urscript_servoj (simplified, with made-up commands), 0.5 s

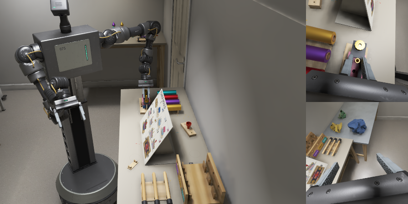R joints 26 -10 2 131 -34 -112 -150, 556 -200 1197, 73 -6 -68, -8 -100 0, 106. L joints 35 97 -114 127 19 -11 -128, 238 454 967, 50 -29 -82, -50 -86 0, 24. Torso joints 911. Base. Camera 1649 -491 1968, -69 49 -53, 58 82 0
right: servoj([0.4481, -0.1800, 0.0274, 2.2906, -0.5975, -1.9609, -2.6180])
right: rq_move(9)
left: servoj([0.6059, 1.6963, -1.9866, 2.2135, 0.3320, -0.1885, -2.2366])
left: rq_move(199)
set_torso([0.911])
set_base([0.000, 0.000, 0.0000])

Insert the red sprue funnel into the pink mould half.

right: servoj([0.4518, -0.1787, 0.0241, 2.2843, -0.6004, -1.9611, -2.6116])
left: servoj([0.6315, 1.8605, -1.8145, 2.2176, 0.1366, -0.0559, -2.1225])
left: rq_move(136)
set_base([0.000, 0.000, -0.0001])
